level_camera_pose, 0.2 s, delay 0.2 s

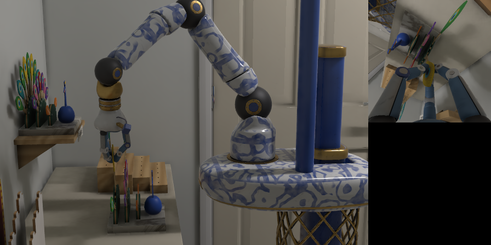R -207 404 1477, -2 99 15, -100 0 -9, 0, tips 0 -9 145, 4 3 145, -5 3 146. Base. Camera 1394, 0 20 98, 100 1 0
R448601619498599515400500491000t500500500i500500500m500500500 B500500500

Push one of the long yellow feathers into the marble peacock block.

R448605621498599515400500491045t500531477i464478460m535479462
